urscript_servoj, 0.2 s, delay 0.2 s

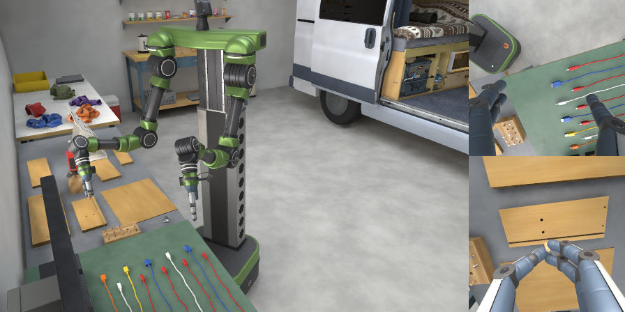R joints 21 16 90 39 -95 109, 570 -329 127, 0 0 -100, -54 -84 0, 0, tips 0 -7 145, 12 9 146, -12 3 144. L joints 0 16 109 -23 -92 -154, 576 272 239, -3 4 -100, 82 57 -1, 125, tips 0 72 145, 12 -70 147, -12 -71 146. Torso joints 661. Base. Camera 1589 999 1045, -79 -43 -43, -47 88 -1
servoj([0.3578, 0.2804, 1.5713, 0.6870, -1.6543, 1.9081]) # right
rq_move(255) # right
set_thumb([0.000, -0.007, 0.145]) # right
set_index([0.012, 0.009, 0.146]) # right
set_middle([-0.012, 0.003, 0.144]) # right
servoj([0.0066, 0.2878, 1.9066, -0.4044, -1.6088, -2.6924]) # left
rq_move(2) # left
set_thumb([0.000, 0.072, 0.145]) # left
set_index([0.012, -0.070, 0.147]) # left
set_middle([-0.012, -0.071, 0.146]) # left
set_torso([0.661])
set_base([0.000, 0.000, 0.0000])

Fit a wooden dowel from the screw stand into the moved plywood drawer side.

servoj([0.3539, 0.2749, 1.5434, 0.6851, -1.6260, 1.8901]) # right
set_thumb([0.000, -0.002, 0.142]) # right
set_index([0.012, 0.001, 0.143]) # right
set_middle([-0.012, 0.002, 0.143]) # right
set_base([0.000, 0.000, -0.0001])
